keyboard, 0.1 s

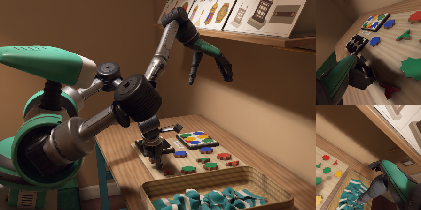R 145 248 1384, 0 100 0, 98 0 21, 96, tips 15 -12 123, 21 106 124, 4 106 125, -13 107 122, -28 104 102. L -36 609 1608, 0 100 1, -6 1 -100, 4, tips 15 -32 124, 16 -59 125, 7 -43 73, -10 -40 65, -21 -39 59. Base. Camera 636, -1 23 97, 100 6 0

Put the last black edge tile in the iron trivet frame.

L> r1 x4 ring 0 0 -2
